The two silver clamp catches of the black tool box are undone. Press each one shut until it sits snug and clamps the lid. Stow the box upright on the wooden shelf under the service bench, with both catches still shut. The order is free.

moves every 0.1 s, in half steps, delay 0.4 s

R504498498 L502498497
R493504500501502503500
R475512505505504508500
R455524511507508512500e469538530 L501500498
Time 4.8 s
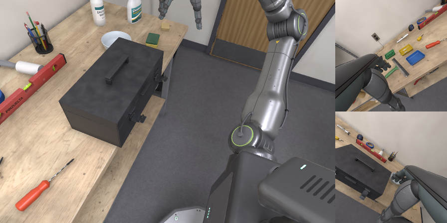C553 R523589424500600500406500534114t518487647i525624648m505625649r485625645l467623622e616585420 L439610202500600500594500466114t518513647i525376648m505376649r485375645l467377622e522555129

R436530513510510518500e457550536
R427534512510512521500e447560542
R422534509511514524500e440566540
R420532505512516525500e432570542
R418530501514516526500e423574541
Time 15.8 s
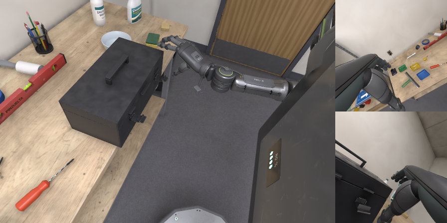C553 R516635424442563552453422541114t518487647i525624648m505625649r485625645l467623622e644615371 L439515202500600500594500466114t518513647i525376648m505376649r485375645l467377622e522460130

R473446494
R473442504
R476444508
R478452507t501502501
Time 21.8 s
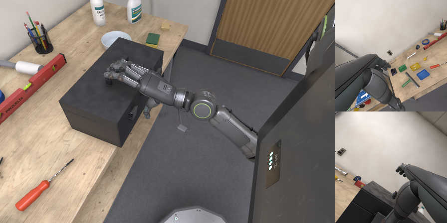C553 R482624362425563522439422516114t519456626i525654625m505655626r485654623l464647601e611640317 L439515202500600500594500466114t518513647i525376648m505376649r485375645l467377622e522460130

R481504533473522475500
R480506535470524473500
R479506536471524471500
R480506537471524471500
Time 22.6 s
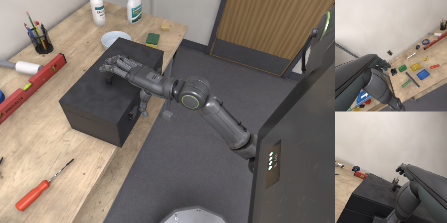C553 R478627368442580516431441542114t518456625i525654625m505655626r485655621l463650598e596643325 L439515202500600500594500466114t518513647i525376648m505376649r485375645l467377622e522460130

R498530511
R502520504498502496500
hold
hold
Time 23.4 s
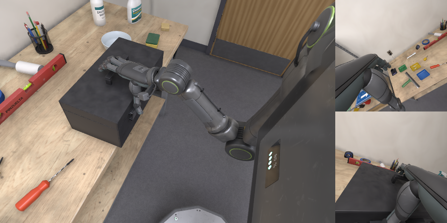C553 R474634375461592505430466563114t518456625i525654625m505655626r485655621l463650598e582643339 L439515202500600500594500466114t518513647i525376648m505376649r485375645l467377622e522461129

Rt506503507i502495507r498495507
Ri502492507m499492507r499487509
Rt506505506i501484508m499487506r499483508
Rt510514511i500484508m499487507r496483508
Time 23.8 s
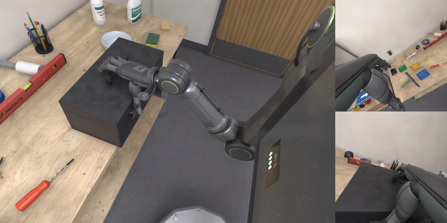C553 R474634375461592505430467563114t518456625i525654625m505655626r485655621l463650598e581643339 L439515202500600500594500466114t518513647i525376648m505376649r485375645l467377622e522461130

Rt513525515i500486507m500488506r494482508
R502504501499504502500t511522511i499488505m500488505r492482507
R502504501t500527510i499487505m500487505r493482507
Rt500530510i499487504m500487504
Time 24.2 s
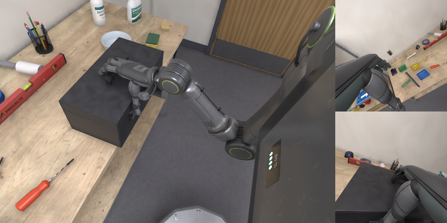C553 R474633375461592506430466563114t522458631i528644634m504645635r483649628l463650598e581643339 L439515202500600500594500466114t518513647i525376648m505376649r485375645l467377622e522461129

Rt498530512m500486504
Rt501529511i500491503m501485503
Rm501486503r497485506
Rt503529511m501488503r496485506
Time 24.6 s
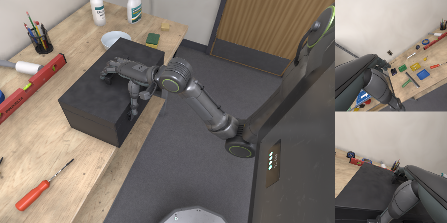C553 R474633375461592505428466561114t530466638i527631641m504632642r478646630l463650598e582643341 L439515202500600500594500466114t518513647i525376648m505376649r485375645l467377622e522461129

hold
Rt501514507i500496502m500494502r498493503
Rt499500500i500499500m500499500r501500500
Rt500499499i500500499m500500499r500501499l500501499
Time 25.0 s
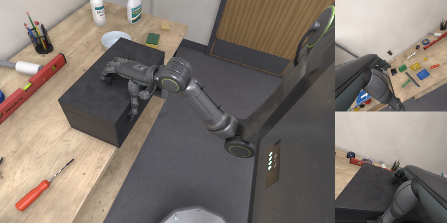C553 R474633375461592505428466561114t528467638i527629642m504629644r477644630l463650598e581643341 L439515202500600500594500466114t518513647i525376648m505376649r485375645l467377622e522461129

R504506501i500500499m500500499
R509496508500502500500i500501499m500500499r499500499
R513482520503492499500t501500498r499500499
R520476539507482497500t500496493i499506496m499504496r499504496
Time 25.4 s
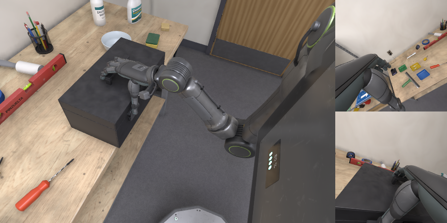C553 R474633375461592505428466561114t528466637i527630641m504631643r478646630l463650598e581643341 L439515202500600500594500466114t518513647i525376648m505376649r485375645l467377622e522461129

R525480552509472497500t495491489i499515491m500513491r503507495
R528492559512464493500t492492491i499519488m500518487r503507495
R529498562513460494500t493496495i499515490m501514490r505504497l501500500
R529500562513460494500t495498498i499508494m501510492r504502498
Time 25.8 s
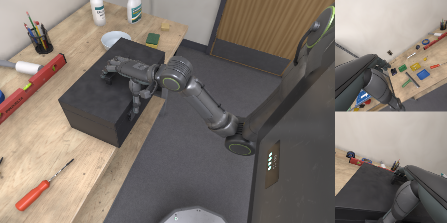C553 R475632376461592505427466559114t528466636i527631640m504632642r478647628l462650598e582643343 L439515201500600500594500466114t518513647i525376648m505376649r485375645l467377622e522461130

R531500563513460494500i499504497m501506496
R531500563514460493500
R531500563514458493500t499500500r501500500
R531500563514458493500
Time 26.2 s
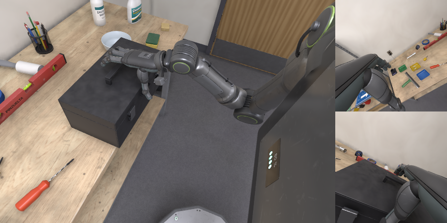C553 R479630386464593505415465540114t520457626i526651627m504650629r483654622l463650598e592635370 L439515202500600500594500466114t518513647i525376648m505376649r485375645l467377622e522461129

R531502563512460493500
R527508558512464493500
R522518548508472495500
R514520530507480497500
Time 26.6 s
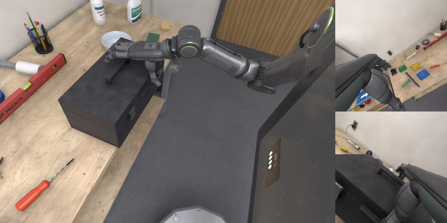C553 R484631397467594504407467515114t518456625i525654625m505655626r485655622l463650598e605620393 L439515202500600500594500466114t518513647i525376648m505376649r485375645l467377622e522461129

R509514515
hold
R503500499
hold
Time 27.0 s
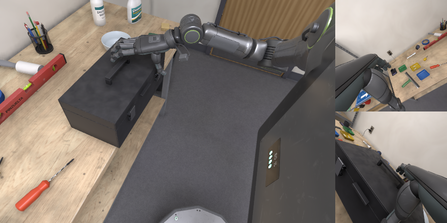C553 R488633406470595504405470494114t518456625i525654625m505655626r485655622l463650598e612605406 L439515202500600500594500466114t518513647i525376648m505376649r485375645l467377622e522461129

hold
hold
hold
R502498497
hold
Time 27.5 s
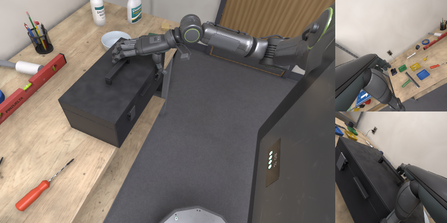C553 R489634407470595504405471490114t518456625i525654625m505655626r485655622l463650598e613604407 L439515202500600500594500466114t518513647i525376648m505376649r485375645l467377622e522461129

hold
R501498498
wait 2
Rt486510510i502495507m500495508r498495507l495491511
Rt487520515r498494507l497491511
Rt484505504i502489508m499491507r498485509l499492509
Rt485510504i503483509m499488507r498483508l501492508
Rt488520509m499487507r499483507l501492507
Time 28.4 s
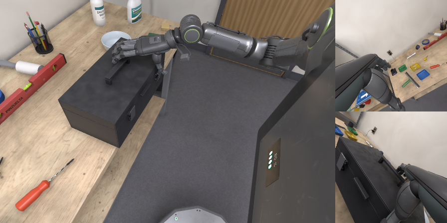C553 R489634407470595504405471491114t518456625i525654625m505655626r485655622l463650598e612604407 L439515202500600500594500466114t518513647i525376648m505376649r485375645l467377622e522461129

Rt493530512m499488506r500485506l501493506
Rt494526510m500487505r501486505l503490507
Rt496539513m500487505r501487504l503489507
Rt493544512m500488504r501487504l503489507
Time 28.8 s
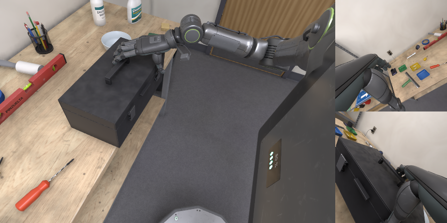C553 R489634407470595504405471492114t506462633i526650630m504645635r483640632l461639610e612604407 L439515202500600500594500466114t518513647i525376648m505376649r485375645l467377622e522460130

Rm500487504r500487503l503489506
Ri502485508m501486504r500486503
Rt492541510
hold
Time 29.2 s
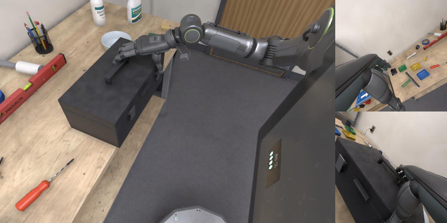C553 R489634407471596504405471493114t504469636i527650631m504631642r483623639l464623622e612604407 L439515202500600500594500466114t518513647i525376648m505376649r485375645l467377622e522460130

hold
Rt496520507i501493504m501493502r500494501l500501500
Rt500501500i500501500m500501500r500501500
Rt500501500i500501499
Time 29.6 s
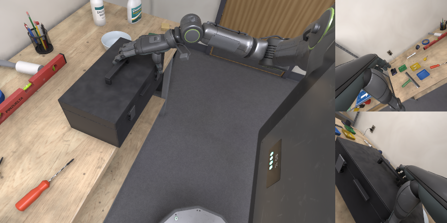C553 R489633407471596504404471494114t504471638i528650631m503630644r482621640l467610628e612604407 L439515202500600500594500466114t518513647i525376648m505376649r485375645l467377622e522460130

Rt499501500i500501499m500501499r500502500l500501500
Rt498499499i500500499m500500499l500501499
Rt501498499r500501500l500502499
Rt500496496i500503496m501504497r501504500l500505498
Rt503496494i499504495m501511493r503503502l500509496
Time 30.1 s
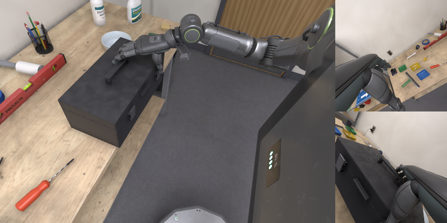C553 R489634407471596504405471492114t507470637i527653629m503633643r482623640l467611628e612604407 L439515202500600500594500466114t518513647i525376648m505376649r485375645l467377622e522460130

Rt513493491i499503495m502515489r503510499l499515492
Rt509495495i498500499m501513490r502513495l499518489
Rt506497497i499498501m501507495r502513492l500514491
Rt501500500r501512491l499515489
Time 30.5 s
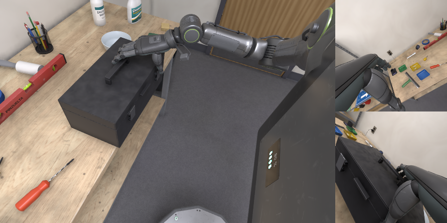C553 R488634407471595504405471491114t507466635i527654626m503635641r482626640l468613627e612604407 L439515202500600500594500466114t518513647i525376648m505376649r485375645l467377622e522461130

Ri500499501r500511491l498514488
Rr500509493l498511490
Rl498510490
Rt498501499l498508492
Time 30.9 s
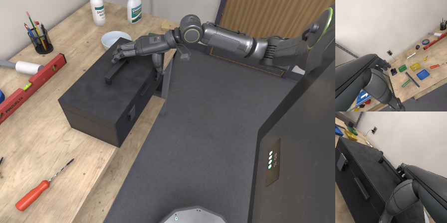C553 R489634407470595504405471491114t517460628i525655624m505650630r485641635l468629619e612604407 L439515202500600500594500466114t518513647i525376648m505376649r485375645l467377622e522461129

Rt500501500
R501496498
R499488497l500501499
R497478498
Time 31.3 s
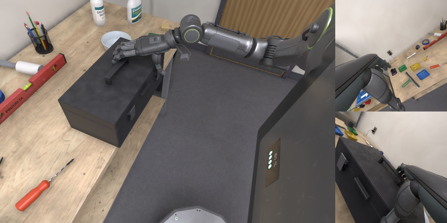C553 R489634407470595504405471491114t518461629i525654625m505650631r485651627l466642607e612604407 L439515202500600500594500466114t518513647i525376648m505376649r485375645l467377622e522461129

R497464498i500499501
R503450499i500498502
R514444500i500498502
R528444501i500498503
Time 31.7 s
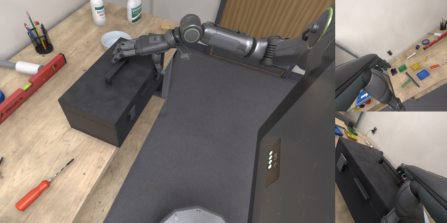C553 R488633407470595504405471491114t518461629i525654625m505650631r485651626l464646603e612604407 L439515202500600500594500466114t518513647i525376648m505376649r485375645l467377622e522461129

R531458501i500498503
R522474500i500497503
Ri500498501
hold
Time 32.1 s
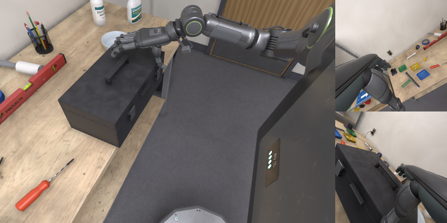C553 R489626407470595504405471491114t518461629i525653627m505650631r485651626l464646603e612598412 L439515202500600500594500466114t518513647i525376648m505376649r485375645l467377622e522461129

hold
R498494496499502502500t500501501i500498502m500498502r500497502l501498503
R496488495501504503500t500504506i500495505m500495505r500494505l502495506
R493484493499506504500t500508507i500492507m500492507r500491508l502492508
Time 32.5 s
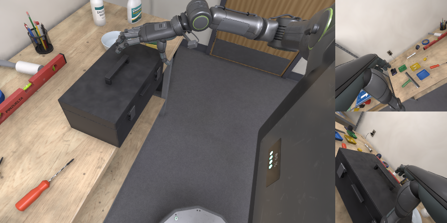C553 R492621407470595504405471491114t518461629i525650630m505650631r485651626l464646603e616589416 L440515202500600500594500466114t518513647i525376648m505376649r485375645l467377622e522461129

R489484491501508506500t500511508i500490508m500490508r500489509l501491509
R486486488500510507500t500510506i500489508m500489508r500489508l500491508
R483488489500512507500i500489508m500489508r500489507l500492506
R482490488499512509500t500504502i500489507m500489507r500489507l500490507
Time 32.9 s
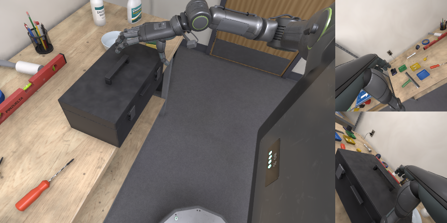C553 R491621407469595504405470492114t518464633i525647633m505647634r485647630l466643607e616589416 L439515202500600500594500466114t518513647i525376648m505376649r485375645l467377622e522461130

R478492486499514509500t500502502i500489507m500489506r500489506l500490506
R477492485500514512500t500503502i500489505m500489504r500489503l500491505
R477494485500516512500t500505504i500489503m500489502r500489501l501492505
R477496485500516512500t500508504i500490501m500489500r500489500
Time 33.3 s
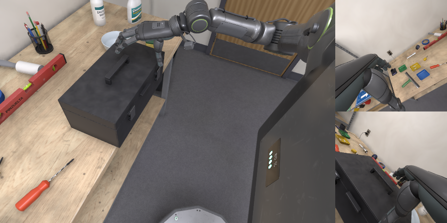C553 R489619406466594506406466498114t518476640i525633643m505633644r485633640l467630618e614592415 L439515202500600500594500466114t518513647i525376648m505376649r485375645l467377622e522461130

R478498483501516510500t500510505i500491500m500489500r500489500
R475498484501516510500t500511504i500492500m500489500r500489500l500497501
R475500484500516512500t500511502i500491500m500489500r500490500l500496502
R475500484500516512500t500510501i500490500m500489500r500490500
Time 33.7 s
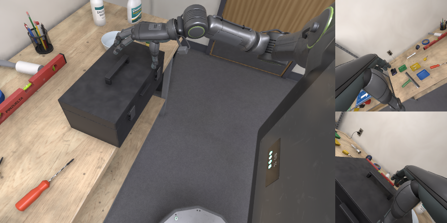C553 R484618404461592509408460506114t518480644i525619649m505619649r485619644l467619625e611600410 L439515202500600500594500466114t518513647i525376648m505376649r485375645l467377622e522461130

R477502485500516512500t500509500i500489500m500489500r500490500l500500501
R477504485500516512500t500509500i500489500m500489500r500489500l500498501
R478506486499516509500t500510500i500489500m500489500r500489500l500495502
R478508486499514509500t500510500i500489500m500489500r500489500l500492503
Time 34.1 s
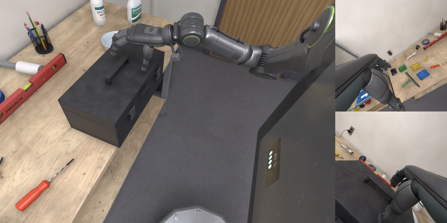C553 R479617401456589512412455515094t518494649i525607649m505605649r485605644l467614627e605611402 L439515202500600500594500466114t518513647i525376648m505376649r485375645l467377622e522461129

R480508487500512507500t500510500i500489500m500489500r500489500l500490502
R483510489500510507500t500510500i500493500m500495500r500495500l500490501
R488512490500510507500t500510500i500495500m500496500r500496500l500490500
R489512491500508507500t500510500i500496500l500491499
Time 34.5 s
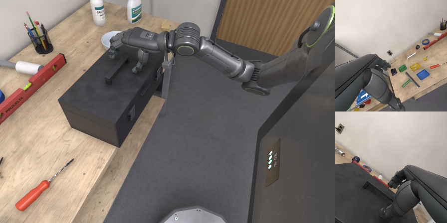C553 R475618399452586516417450523068t518506648i525593649m505591649r486591645l467610629e600621392 L439515202500600500594500466114t518513647i525376648m505376649r485375645l467377622e522461129

R490514493499508504500t500511500l500490500
R487514498t500502500i500499500l500490500
R482514505t500510498i500494499m500497499
R477512509t500502500i501500500m499500500l500500499
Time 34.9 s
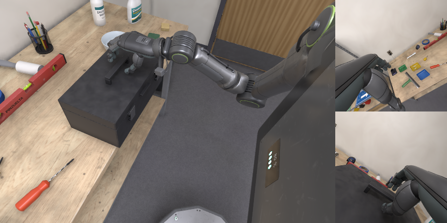C553 R472620397450584519421446528047t518518648i525583649m505582649r486583645l467596630e595628383 L439515202500600500594500466114t518513647i525376648m505376649r485375645l467377622e522461129

R476506511t500505500i500501500l500499500
R483502508t500509498i500497499m500498499
Rt500501500i500501500m501500500
Rl500499500
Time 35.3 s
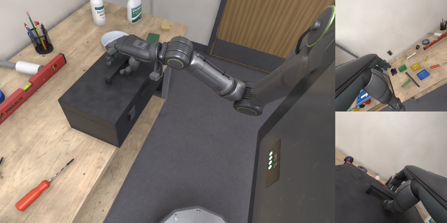C553 R469623397449584520422445531034t518528648i525578649m505580649r486582645l467585630e593632377 L439515202500600500594500466114t518513647i525376648m505376649r485375645l467377622e522461129

Rm500502501
Rt499501500
Rt499502500
Rt500499500i500497500m500496500r500497500l500496500
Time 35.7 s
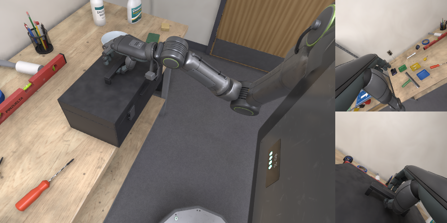C553 R466624398449584520422446531032t518530648i525579649m505580649r486582645l467585630e590632377 L439515202500600500594500466114t518513647i525376648m505376649r485375645l467377622e522461129

Ri500496500m500494500r500495500l500495500
Ri500496500l500495500
Ri500496500m500494499r500495500l500495500
Ri500496500m500494499r500495500l500494500
Ri500496500m500495500l501494500
Ri500496500m500496500r500495500l501494500
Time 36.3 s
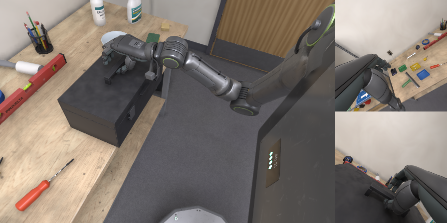C553 R466623398449584520422445531031t518528648i525578649m505577649r486578645l467580630e589632377 L439515202500600500594500466114t518513647i525376648m505376649r485375645l467377622e522460130

R502500501i500496500m500496500r500495500l500494500
Ri500495500m500495500r500495500l500495500
Ri500495500m500496500r500495500l500495500
Ri500495500m500495500r500495500l500495500
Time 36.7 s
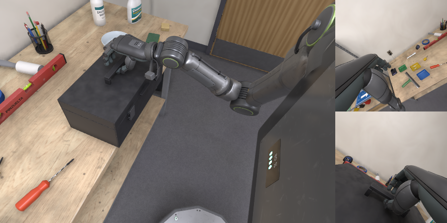C553 R466623398449584520422445531026t518528648i525573649m505570649r486573645l467573630e589632377 L439515202500600500594500466114t518513647i525376648m505376649r485375645l467377622e522461130

Ri500495500m500495500r500495500
Ri500495500r500496500
Rt500505499i500498499m500500499r500496500l500498500
Rt501519496i499493496m500498498r500497500l500498500
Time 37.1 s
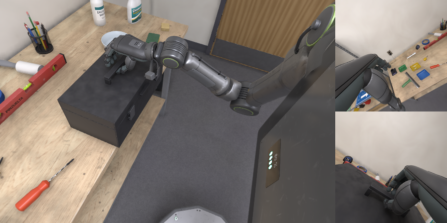C553 R466623398449584520422445531020t518528648i525567649m505565649r486566645l467567630e589632377 L439515202500600500594500466114t518513647i525376648m505376649r485375645l467377622e522461130

Rt503534490i499486493m500494496
Rt504544483i498482491m501491495
Rt504538484r501493497l501497499
Rt504538484i496481491m501489496r501492496
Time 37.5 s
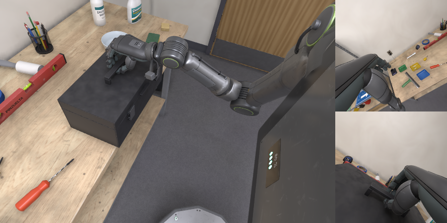C553 R466623398449584520422445531015t518529647i525562649m505561648r485561645l467563630e589632377 L439515202500600500594500466114t518513647i525376648m505376649r485375645l467377622e522461130

Rt503537484m500489495
Ri494480490
R504492498t503538483l501497499
hold
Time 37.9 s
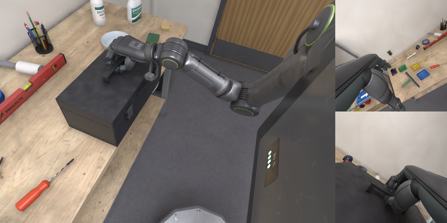C553 R466625399449584521422445530003t520538646i529558647m506559647r485560645l467562630e590632376 L439515202500600500594500466114t518513647i525376648m505376649r485375645l467377622e522461129

hold
R506492499
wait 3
R504488498
R504482498
